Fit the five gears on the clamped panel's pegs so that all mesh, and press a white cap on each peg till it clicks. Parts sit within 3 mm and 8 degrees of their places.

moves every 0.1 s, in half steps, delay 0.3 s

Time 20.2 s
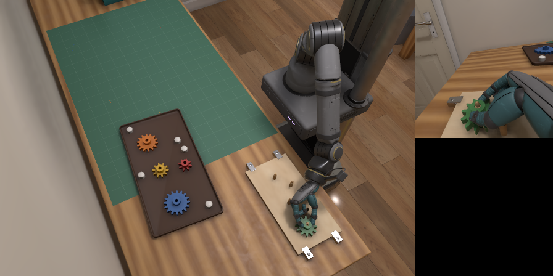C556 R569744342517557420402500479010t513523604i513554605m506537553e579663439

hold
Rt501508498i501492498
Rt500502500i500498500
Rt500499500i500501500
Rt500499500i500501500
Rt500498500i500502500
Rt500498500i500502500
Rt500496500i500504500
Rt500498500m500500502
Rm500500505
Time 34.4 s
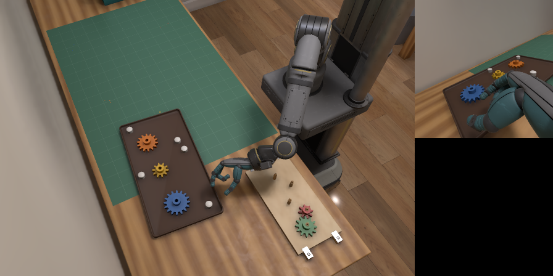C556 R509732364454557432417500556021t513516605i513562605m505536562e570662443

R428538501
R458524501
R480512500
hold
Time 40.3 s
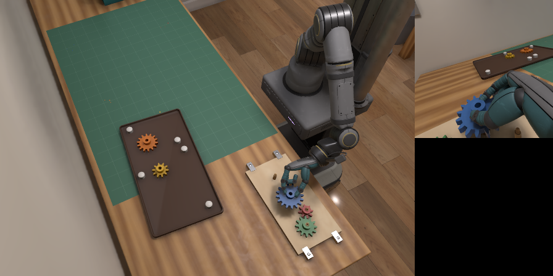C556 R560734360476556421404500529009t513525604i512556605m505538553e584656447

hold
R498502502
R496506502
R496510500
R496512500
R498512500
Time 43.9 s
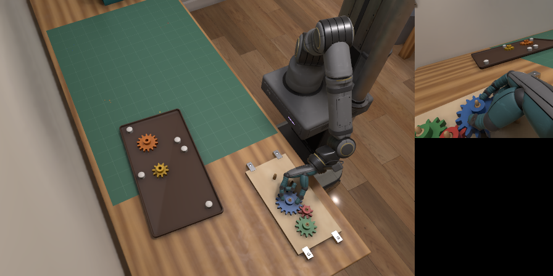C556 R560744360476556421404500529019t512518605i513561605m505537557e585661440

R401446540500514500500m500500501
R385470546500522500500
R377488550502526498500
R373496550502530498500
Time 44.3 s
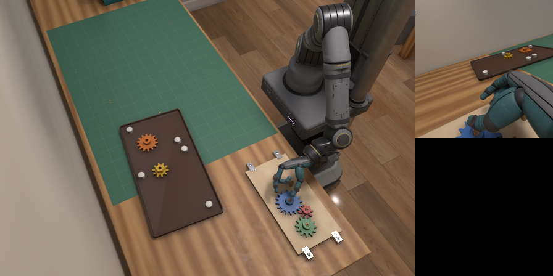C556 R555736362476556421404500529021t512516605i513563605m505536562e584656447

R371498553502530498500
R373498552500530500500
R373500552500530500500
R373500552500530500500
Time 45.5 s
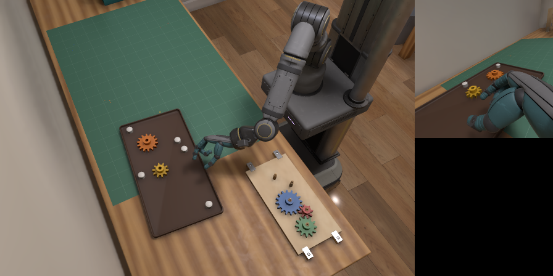C556 R493732387443558441428500569021t512516605i513563605m505536562e570657450

R412544518
R438536511
R464522507500500500500
hold
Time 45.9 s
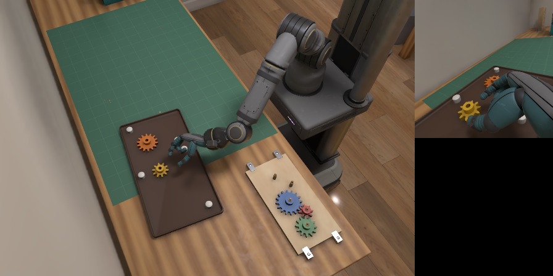C556 R474737392438558447435500576021t512516605i513563605m505536562e561664446

hold
hold
R490506492
R480514484
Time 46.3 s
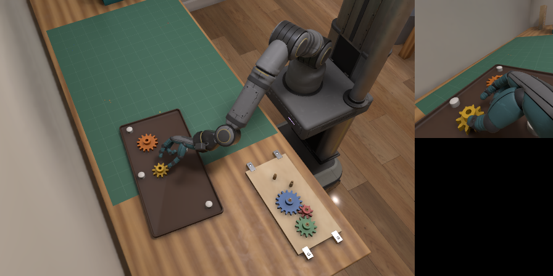C556 R468741393438558447435500576021t512516605i513563605m505536562e557669444

R476524480
R476526482
R484522488
R492516494
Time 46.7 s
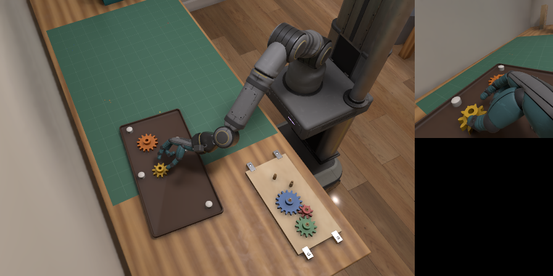C556 R466743391438558447435500576021t512516605i513563605m505536562e556670444

hold
hold
hold
Rt500503500i500497500
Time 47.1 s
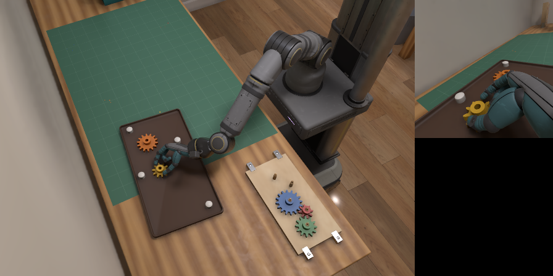C556 R463746389438558448435500576021t512516605i513563605m505536562e553674441

Rt500505500i500494500
Rt500505500
Rt500505500i500494500
Rt500504500i500494500
Rt500504500i500494500
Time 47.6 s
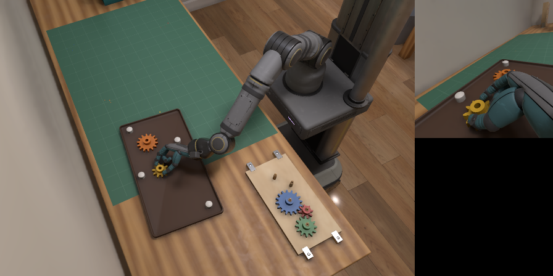C556 R463746389438558447435500576016t512519605i513559606m505536562e553675441

Rt500502499i500497499
Rt501506498i501494498m500500499
Rt501510497i502490497m500500497
Rt501511497i502490497
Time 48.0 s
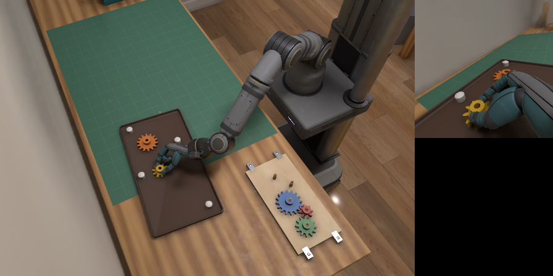C556 R463746389438558447435500576011t512522605i512555606m505536562e553675441

Rt501511497i502489497m500500497
Rm500500497
hold
Rm500500497
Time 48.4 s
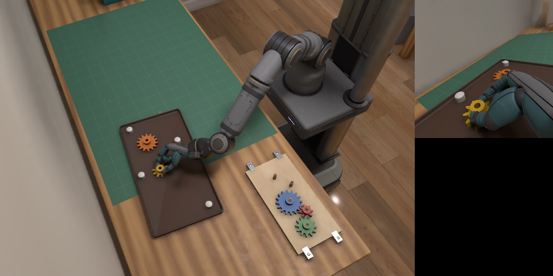C556 R463746389438558447435500576010t513523604i513554605m506537560e553675441

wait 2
R514482500m500500498
R532462497
R558438493500498500500
R578424488500496500500m500501499
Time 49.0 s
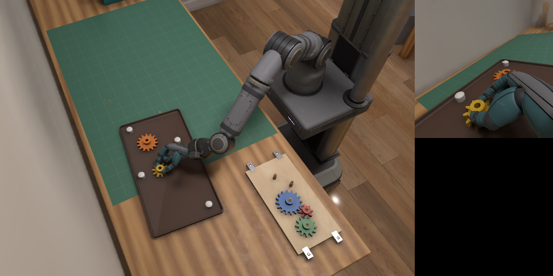C556 R463746389438558447435500576010t513523604i513554605m506537555e553675441

R598420486500492500500
R610426484500488500500
R620440484500484500500
R628454484500480498500
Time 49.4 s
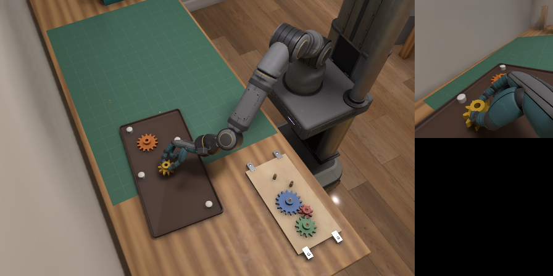C556 R471739388438558447435500576010t513523604i513554605m506537554e558668444

R632472483500476498500
R636484483500474500500
R634494481500472500500
R636496481500472500500
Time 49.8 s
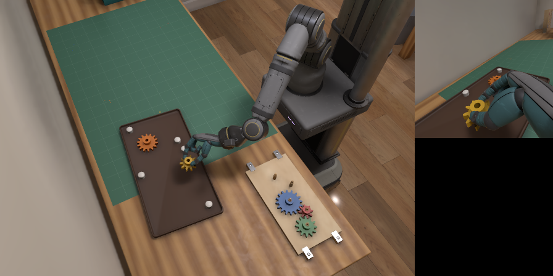C556 R489728385443558442429500570010t513523604i513554605m506538553e568658450

R634498481500472500500
R636500481500472500500
R636500481500470498500
R634500481502470498500
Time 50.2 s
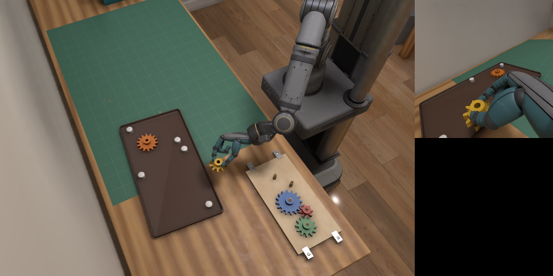C556 R511726382452558434419500559010t513523604i513554605m506538553e576652456

R634504481500472498500
R632512481500474500500
R628526482500480500500
R616540484500484500500
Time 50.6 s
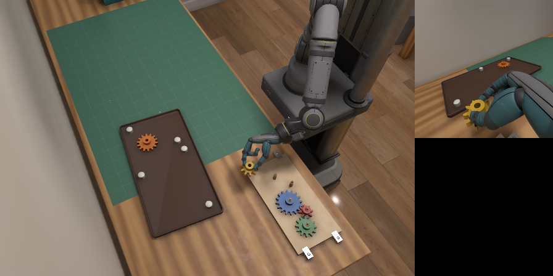C556 R531726379461558428412500547010t513523604i513554605m506538553e582649461

R594544486
R570542491
R540528495
hold
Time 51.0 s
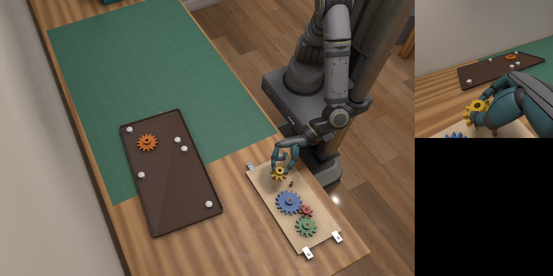C556 R555730376472558424406500534010t513523604i513554605m506538553e586650459

hold
R500500502
hold
Rt502510498
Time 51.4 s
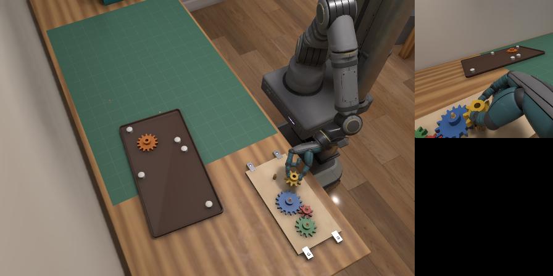C556 R564735375474558423405500532010t513523604i513554605m506538553e587652454

R496502502
R496506500
R494510500
R496514500
R498514502
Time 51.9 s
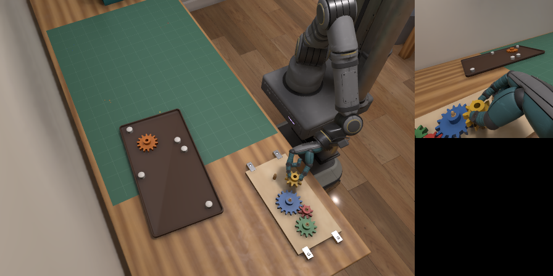C556 R564735375474558423405500532010t513523604i514554605m506538553e587652454

R498514502
R498514502
R498516502
R498516500
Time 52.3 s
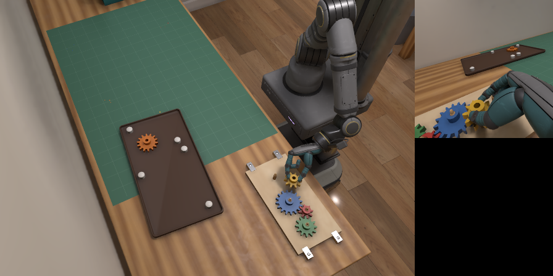C556 R564737375474558423405500532010t514523604i514554605m506538553e586653452

R498514500
R498514500
R500514502
R500514502e506506490
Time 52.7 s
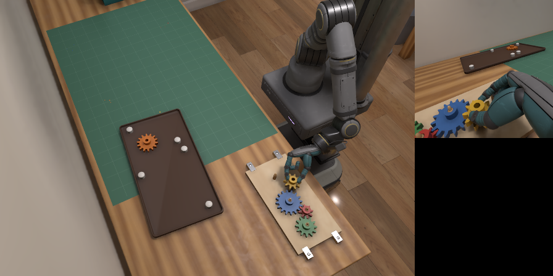C556 R564740375474558423405500532010t514523604i514554605m506538553e586654450

R500514502
R498516502
R498514500
R498510500
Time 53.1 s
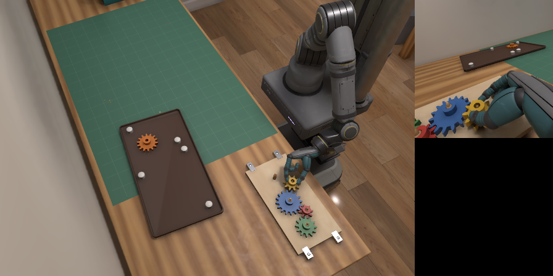C556 R564742375474558423405500532010t514523604i514554605m506538553e586655448

hold
hold
R498500502
hold
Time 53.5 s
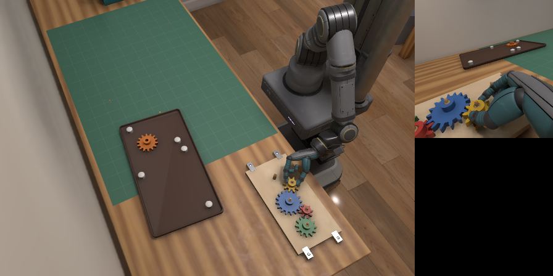C556 R564745375474558423405500532010t514523604i514554605m506538553e586656447

hold
hold
hold
R496500502
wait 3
Rt500508498i500492498
Rt500503499i500497499
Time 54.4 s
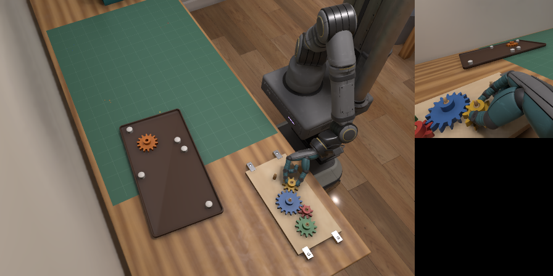C556 R564745375474558423405500532011t514522604i513554605m506538553e586656446

Rt500499500i500501500
R498500500t500499500i501501500
Rt500498500i500502500
Rt500498500i500503500
Rt500496500i500504500
Rt500498500m500500502
Ri500502500m500499505
Rt499500500m500500505
R498494502t499498500i499503500m500500505
R494476504m500500505
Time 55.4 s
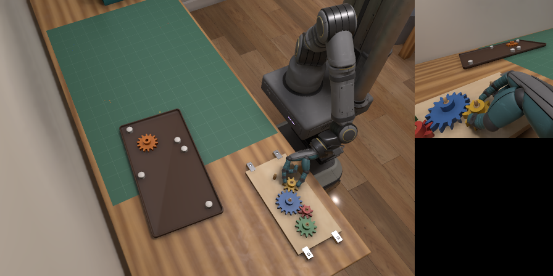C556 R564745375474558423405500532018t514518605i513559605m506538554e586656446

R484452508
R458432519500502500500
R429424529500506500500
R397440536500512500500
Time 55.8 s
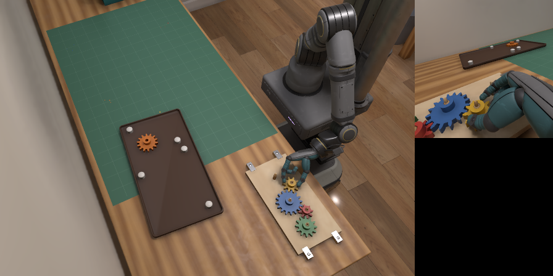C556 R563744375474558423405500532020t513517605i513561606m506537560e586656447

R377464542500518500500
R367484545500522500500
R365496549500526500500
R365498555500526500500
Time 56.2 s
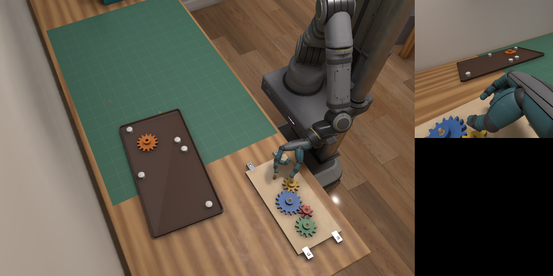C556 R557735377473558423406500534021t513516605i513562605m506537562e586650458

R367500559500526500500
R367498563500526500500
R369500565500526500500
R369498567500526500500
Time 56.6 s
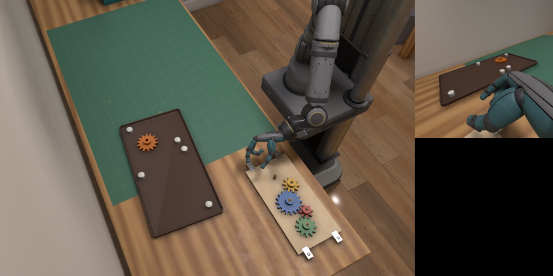C556 R533732385463558428411500546021t513516605i513562605m506537562e583649461

R371500567500526500500
R371500567500526500500
R371500565500526500500
R369500565500524500500
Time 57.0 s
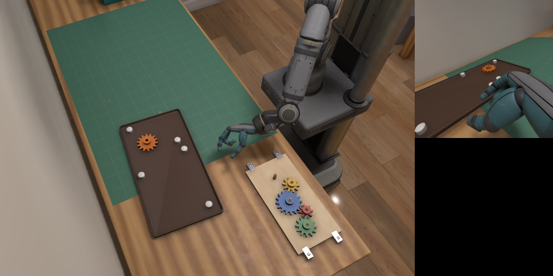C556 R512732395453558434419500558021t513516605i513562605m506537562e578650461

R369500565500524500500
R369506563500524500500
R369514559500522500500
R373530550500516500500
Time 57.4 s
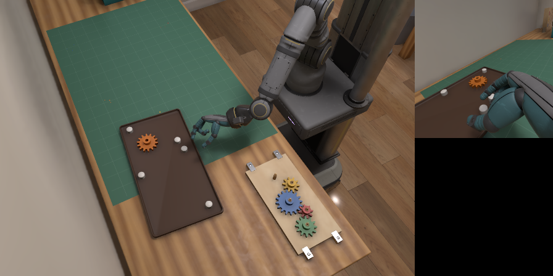C556 R491732406444559441428500569021t513516605i513562605m506537562e572652460

R379540542500512502500
R401546530
R422542518
R454528509
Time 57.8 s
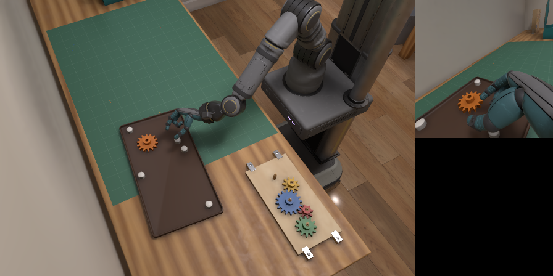C556 R470734415438559448437501577021t513516605i513562605m506537562e563657456

hold
hold
R498500500500500500500
hold
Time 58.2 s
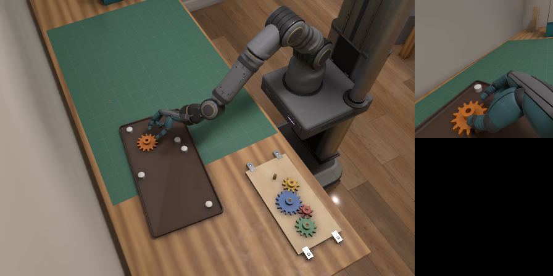C556 R456741419436559450439500579021t513516605i513562605m506537562e554664453

hold
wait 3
R502498500
hold
hold
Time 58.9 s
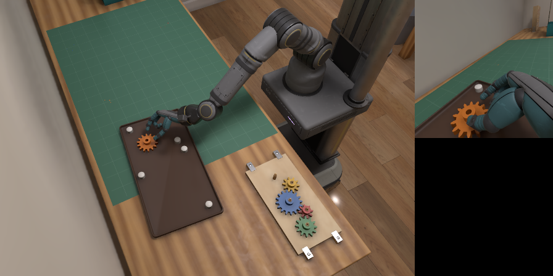C556 R455741419436559450439500579021t513516605i513562605m506537562e553665452

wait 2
R488508494
R478516486
R474524483
R476528482
R484522488
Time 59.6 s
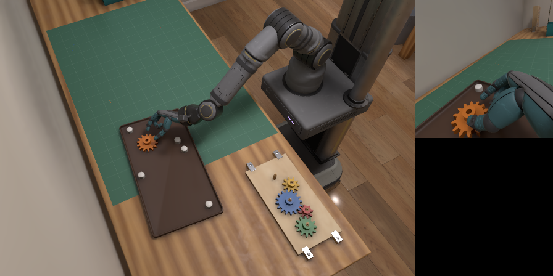C556 R455741419436558450439500579021t513516605i513562605m506537562e553665452

R492516494
hold
hold
hold
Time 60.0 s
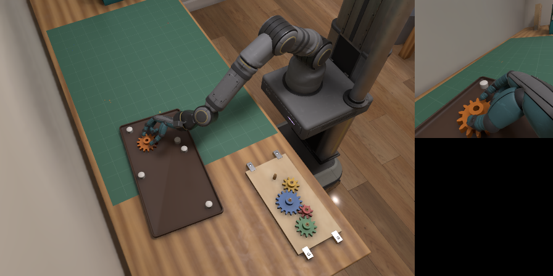C556 R451745416436559450439500579021t513516605i513562605m506537562e550670450

Rt500504500i500496500
Rt500506500i500494500
Ri500494500
Rt500505500i500494500
Rt500504500i501494500
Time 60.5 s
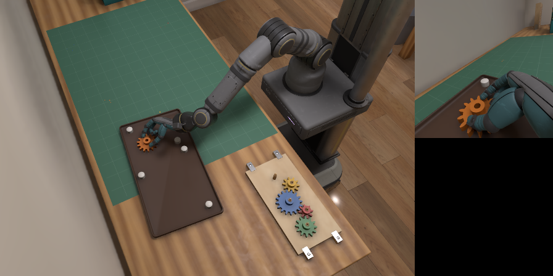C556 R451746416436559450439500579020t513517605i513562606m506537562e549671450

Rt499500500i500498500
Rt500504499i501495499
Rt501508498i501491497m500500498
Rt501512497i501489496m500500497
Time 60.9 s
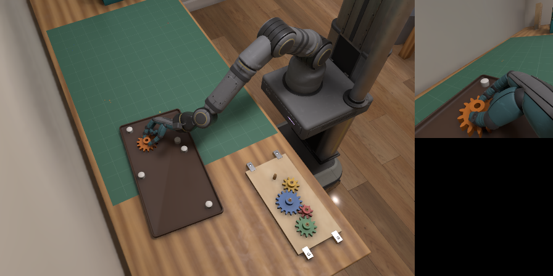C556 R451746416436559450439500579012t513522605i513556606m506537562e549671450

Rt501511497
Rt501512497i502489497m500500497
hold
Rm500500497
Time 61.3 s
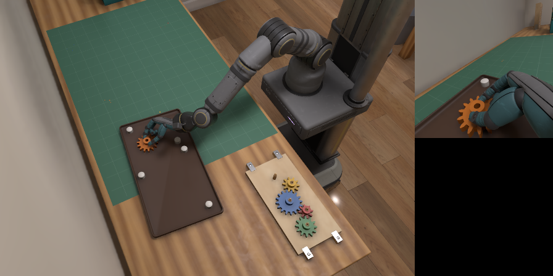C556 R451746416436559450439500579010t513522605i513554605m506537560e549671450

hold
hold
R514482496m500500498
R532460489
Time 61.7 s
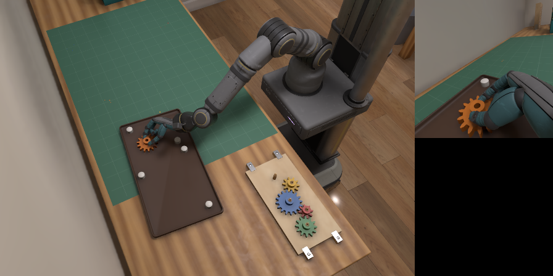C556 R451746416436559450439500579010t513523604i513554605m506537557e549671450

R560434481500498500500
R581420472m500500498
R599420466500494500500
R611426462500494500500
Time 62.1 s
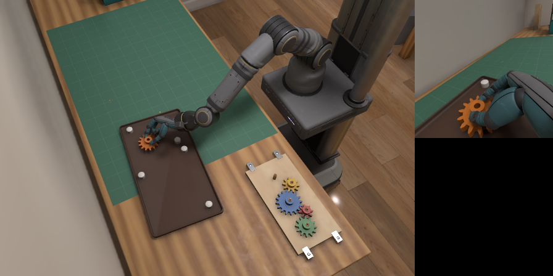C556 R452744415436558450439500579010t513523604i513554605m506537555e551669450

R623442460500490500500
R629456457500488498500
R635474455500486498500
R635486453500486500500
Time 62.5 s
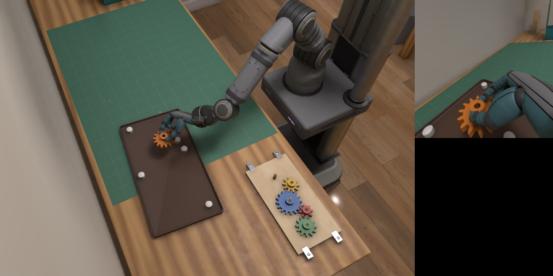C556 R467732410437558449437500578010t513523604i513554605m506537553e561659454

R637496453500484500500
R637498453500484500500
R637500455500484500500
R637500455500484500500
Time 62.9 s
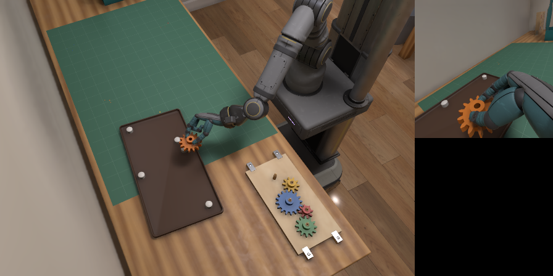C556 R488726403441558445432500573010t513523604i513554605m506537553e572652459

R635500453500484500500
R635500453500484498500
R635502453500484498500
R635510455502486498500
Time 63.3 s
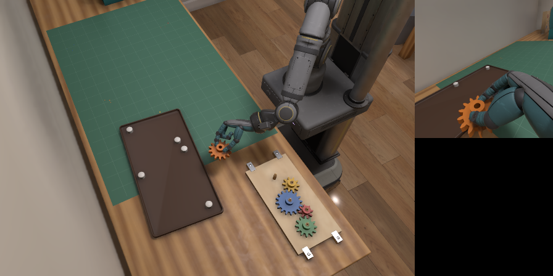C556 R513726395446558439425500566010t513523604i513554605m506537553e579650462

R629524457500488500500t502512497i501489497m500501499
R619540460500490500500
R597546466
R572544475
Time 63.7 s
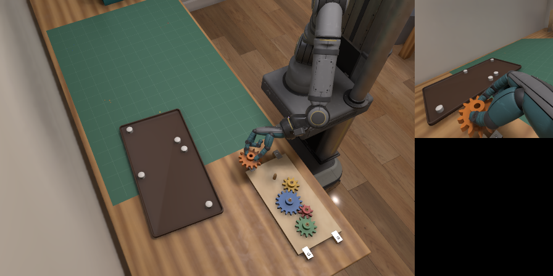C556 R535727387452559435420500559010t513523604i513554605m506537553e583649461

R542530487
hold
hold
hold
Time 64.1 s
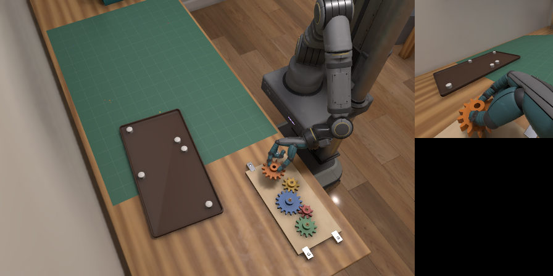C556 R551734381454558433418500557010t514523604i513554606m506538552e585652454

R498500500
hold
R498502500
R496506500500498500500
R496510502
R496512502
